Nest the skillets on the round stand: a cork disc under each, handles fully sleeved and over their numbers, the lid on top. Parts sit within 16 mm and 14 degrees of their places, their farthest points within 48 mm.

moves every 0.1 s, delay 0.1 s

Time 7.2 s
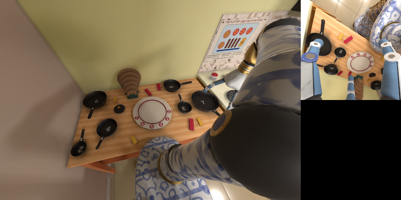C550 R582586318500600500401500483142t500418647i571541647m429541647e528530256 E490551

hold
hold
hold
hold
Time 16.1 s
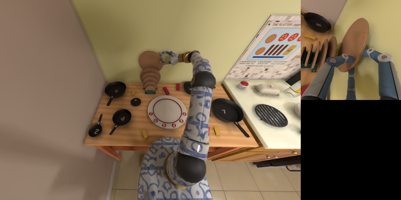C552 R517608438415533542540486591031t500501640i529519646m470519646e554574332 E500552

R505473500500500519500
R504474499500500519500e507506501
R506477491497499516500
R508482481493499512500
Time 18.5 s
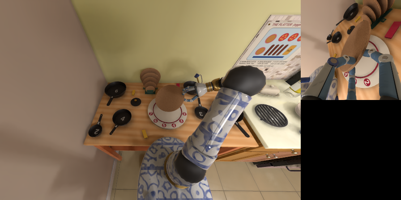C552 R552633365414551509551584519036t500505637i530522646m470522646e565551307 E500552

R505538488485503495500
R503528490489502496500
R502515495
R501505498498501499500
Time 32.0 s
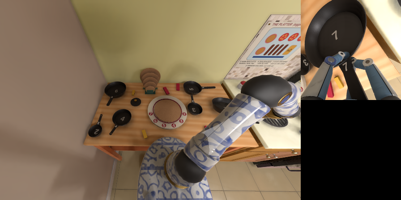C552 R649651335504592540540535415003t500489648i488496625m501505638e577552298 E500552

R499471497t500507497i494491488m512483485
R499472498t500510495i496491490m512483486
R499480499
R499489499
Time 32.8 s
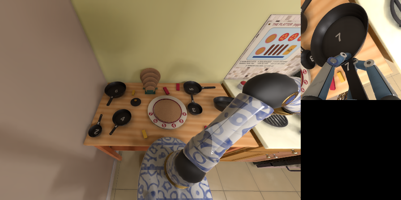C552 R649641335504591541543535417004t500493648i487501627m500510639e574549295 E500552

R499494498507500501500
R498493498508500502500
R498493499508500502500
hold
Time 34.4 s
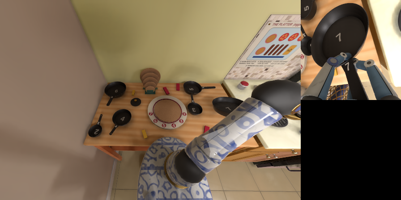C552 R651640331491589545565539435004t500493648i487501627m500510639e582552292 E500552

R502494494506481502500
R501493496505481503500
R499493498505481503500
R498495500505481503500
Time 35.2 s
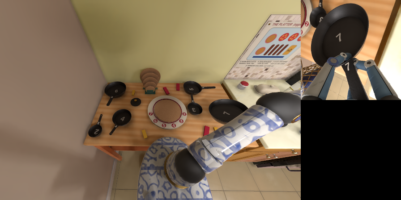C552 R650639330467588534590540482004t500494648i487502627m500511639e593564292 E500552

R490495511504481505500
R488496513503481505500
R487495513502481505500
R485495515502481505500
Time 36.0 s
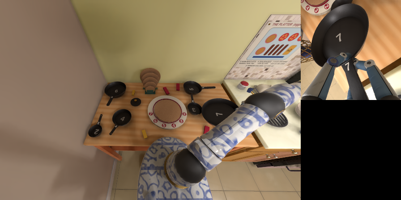C552 R639640341453588511584540536004t500494648i487502627m500511639e595573301 E500552

R477496516500481506500
R477496516499481506500
R476496515499481505500
R474496514499481505500
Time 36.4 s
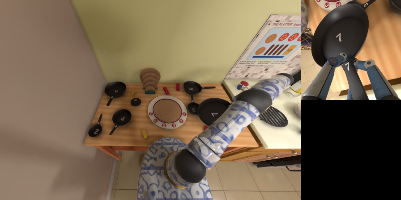C552 R631640349452588497570540559004t500494648i487502627m500511639e592576307 E500552

R472495513498481505500
R472496513497481505500
R471496513497481505500
R470496512497481504500
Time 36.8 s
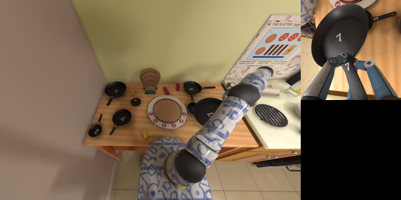C552 R620641355455588483550541577004t500494648i487502627m500511639e585575314 E500552

R469496511496481504500
R469496510496481504500
R468496509496481503500e480510522
R467495508496481503500e478508522
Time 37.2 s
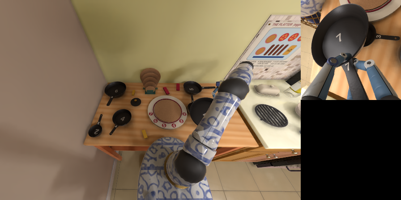C552 R607641360462588470525541588004t500494648i487502627m500511639e577572319 E500552

R470495507495483503500e485506517
R483494503495490503500e497507512
Re505512509
Re507512507
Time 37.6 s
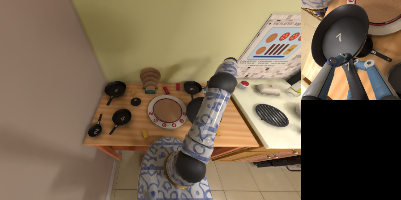C552 R596640363470587461504542591004t500494648i487502627m500511639e567569323 E500552

R500496498493501502500e507513507
R499495498491501502500e507513507
R499495498491500503500e505512505
R499496498492500503500e503512504
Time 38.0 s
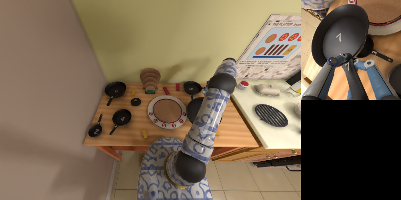C552 R596641363470586459504544589004t500494648i487502627m500511639e568571324 E500552

R500496499493500502500e502511502
Re501510501
R499495498494500503500e500511500
R499495498e500511500
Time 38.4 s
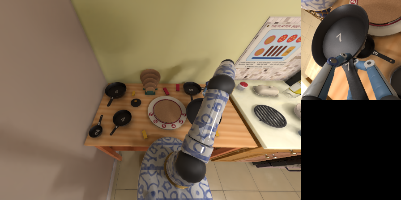C552 R596643363470585456504547588004t500494647i487502627m500511639e569573325 E500552

R499495499493500502500e500510499
Re500509500
Re499511500
Re499510499
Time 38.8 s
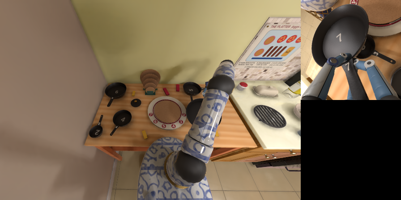C552 R596644363470584455504548588004t500494647i487502627m500511640e569574325 E500552

Re500509499
hold
hold
R485496502495492503500
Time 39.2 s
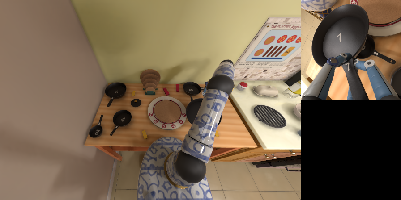C552 R596644363470584455504548587004t500494647i487502627m500511640e569574326 E500552

R470496504495484503500
R463495505494480502500
R464496504494480502500
R465496503494481502500
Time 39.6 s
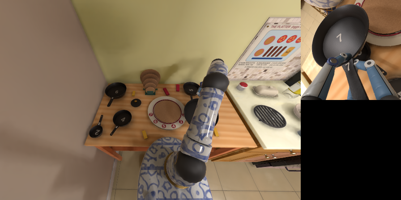C552 R586644365478583449487549586005t500494647i487503627m500512640e562571327 E500552

R465496503494481502500i496489489
R465496502494481502500
R465496501494481501500
R465496499494481501500
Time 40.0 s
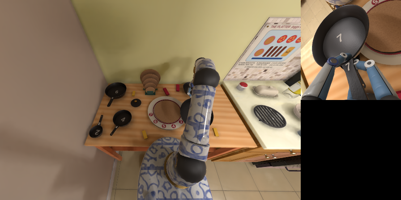C552 R572645366493583444462549578005t500494647i487503627m500512640e551566328 E500552

R465496499494481500500
R466497499494481500500
R467497498494481499500
R467497497495481499500
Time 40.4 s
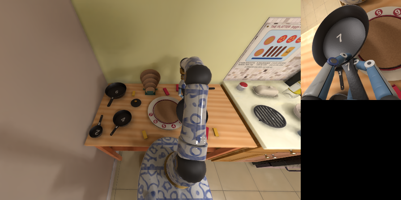C552 R557645366509582444440549563005t500494647i487503627m500512640e540562327 E500552

R467496496495480498500
R468496496495480498500
R469497495495481498500
R470498494495481497500
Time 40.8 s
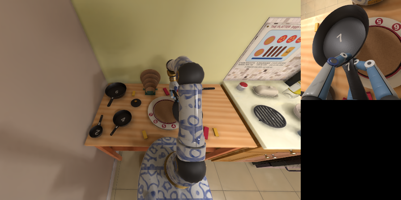C552 R543646364525582448424549542005t500495647i487503627m500512640e531558324 E500552

R471497494495481497500
R472497493496481497500
R473498493496481496500
R474497492497481496500
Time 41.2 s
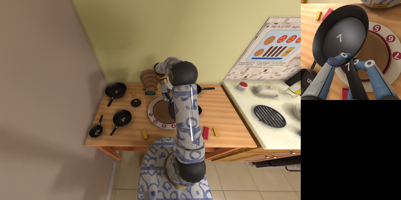C552 R531647362538582457415549518005t500495647i486503627m500512640e524555320 E500552

R475497492497481496500
R476497491497481496500
R478498491498481495500
R479498491499481495500
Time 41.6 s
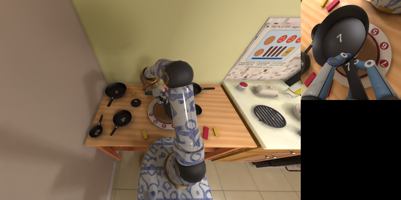C552 R521648359549582470413549492005t500495647i487503627m500512640e518552316 E500552

R480497490499481495500
R481497489499481495500
R483497490499481495500
R485497490500482494500
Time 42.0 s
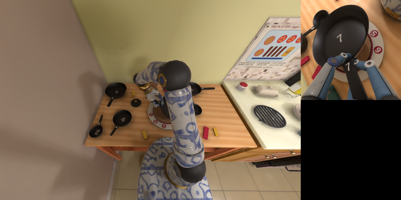C552 R512650356555582486419549467005t500495647i486503627m500512640e514548310 E500552

R487497491500483494500
R489497492500486495500
R492497493501489495500
R494496495501493495500
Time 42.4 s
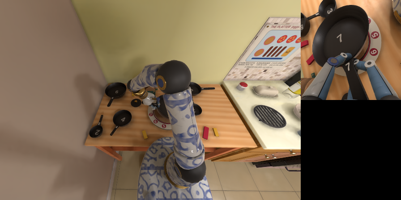C552 R507651353557582500430549448005t500495647i486503627m500512640e512546306 E500552

R497495496501496495500
R498495498
hold
hold
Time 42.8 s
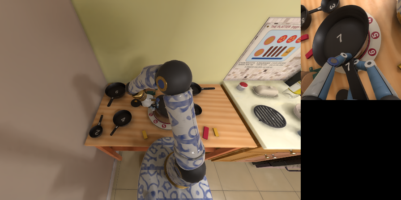C552 R505651351557582504434549442005t500495647i486503627m500512640e512545304 E500552

R500495499
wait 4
R500495499
R501495498
R501494498
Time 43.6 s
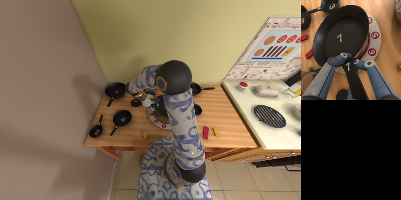C552 R506651351557582504434549443005t500495647i486503627m500512640e512545304 E500552

hold
hold
R500495499504499492500
R500497499
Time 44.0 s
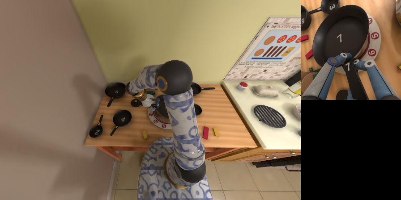C552 R506651351557582504434549443005t500495647i486503627m500512640e512544304 E500552

R501501500
R502506500
R503510501
R502511500502502497500
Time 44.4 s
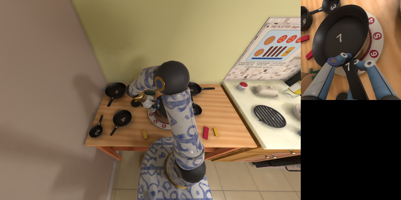C552 R507654352559580506436552443005t500494647i486503627m500512639e511546305 E500552

R499510498503506503500i496490490
R497507496504509508500i496493491m511484487
R496507495505512512500
R494508496506513514500
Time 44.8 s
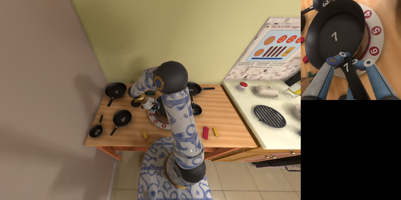C552 R507659351554584504427549452003t500491649i486499624m501506638e510547307 E500552

R492508498507512514500i497495494
R492511498507512513500t500514493
R493512499507510511500t500517492m511488488
R494511499505507509500i497495494
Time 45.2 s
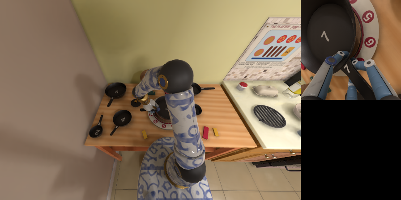C552 R504665350539592504413539471008t500485651i486500624m501506638e513545306 E500552

R496508499503504506500
R497505499501502504500
hold
R498501499
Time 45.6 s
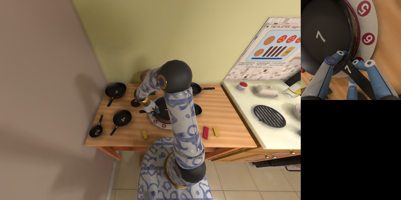C552 R503668351536593506410536476009t500484651i486501624m501508639e513546307 E500552

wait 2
Rt500494500i506505508m483502508
Rt500487501i512508512m484501506
hold
R500501500503500502500i512509511m488503502
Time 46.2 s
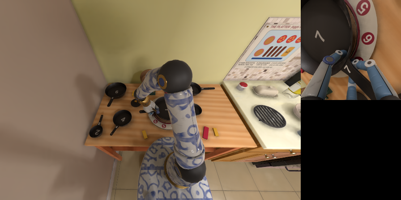C552 R502668351535594506409535476015t500478652i489502628m491509644e513546307 E500552

Rt500497500i515506510m489505501
Ri517504509m489505501
Ri518502507m490505501
Ri516503505
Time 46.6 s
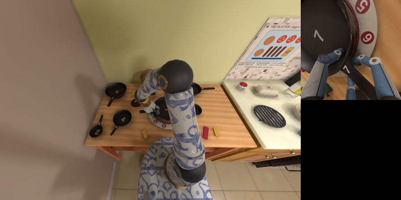C552 R502669351533594508409534477030t500470652i506510641m477514646e513545306 E500552

Ri513504504m497502500
Ri508503502
hold
hold
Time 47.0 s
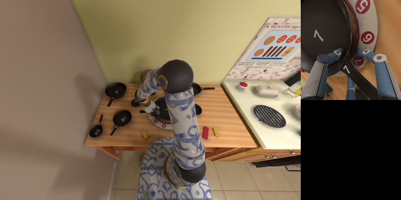C552 R502669351533594508409534477044t500470652i523514646m471517647e513545306 E500552

Ri501500500
hold
R500501500
R499501500
hold
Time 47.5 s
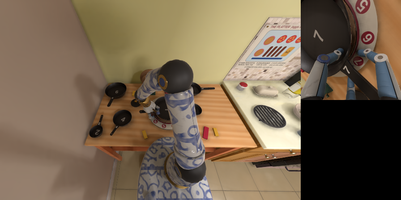C552 R502669351533594508409534477045t500470652i524514647m471517647e513545306 E500552

hold
hold
R500495500e504502493
R500488500
R501479499
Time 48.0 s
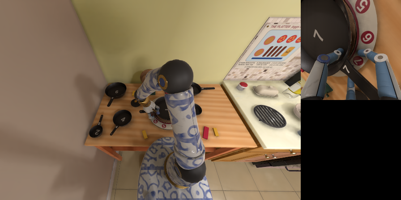C552 R502667351533594508409534477045t500470652i524514647m471517647e514545305 E500552

R501474500
R500477500
R500483500
R500491500
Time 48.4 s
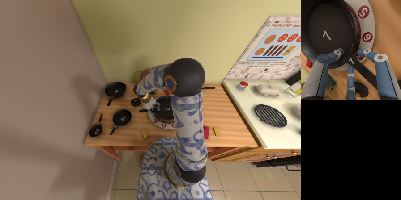C552 R502657351533594509409534477045t500470652i524514647m471517647e517540299 E500552

hold
hold
hold
Rt500513494i505503500
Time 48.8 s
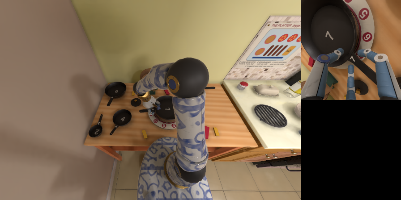C552 R502655351533594508409534477045t500470652i524514647m471517647e518540298 E500552

Rt500514494
hold
hold
Rt500502500
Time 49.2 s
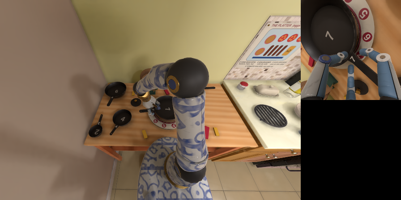C552 R502655351533594508409534477040t500484646i529517647m471517647e518540298 E500552

hold
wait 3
R500495504502503501500
R501488508504507504500
R502482511505511506500
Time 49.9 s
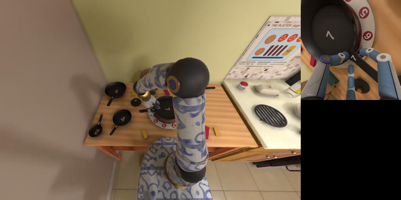C552 R502653352532594509408533481039t500485647i529517647m471517647e518539298 E500552

R502478515507514508500
R502476517507515509500
R503475517507515510500
R503476517506516510500
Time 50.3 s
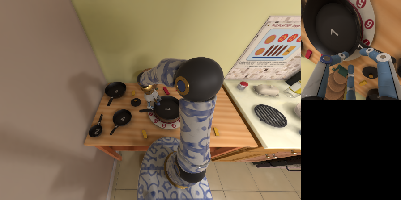C552 R502644358522597513403522503039t500485647i529517647m471517647e522537293 E500552

R503477517506516509500
R502478518505515509500
R502480518505515510500
R503483520505516511500
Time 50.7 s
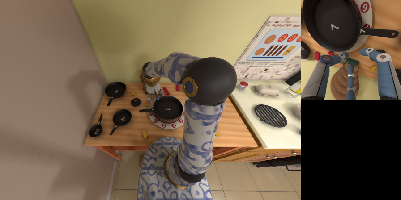C552 R503634366512598517404507528039t500485647i529517647m471517647e525535290 E500552

R503485522504516511500
R503488523504515510500
R503490523503515510500
R503492524503515511500
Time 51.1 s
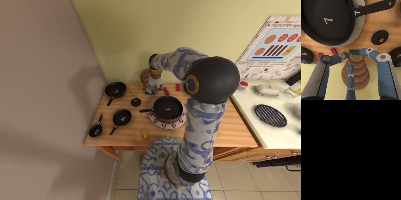C552 R504628376501598521414490550039t500485647i529517647m471517647e527535291 E500552

R503494526503515511500
R504496527502516512500
R503498528502516512500
R503499528501515511500
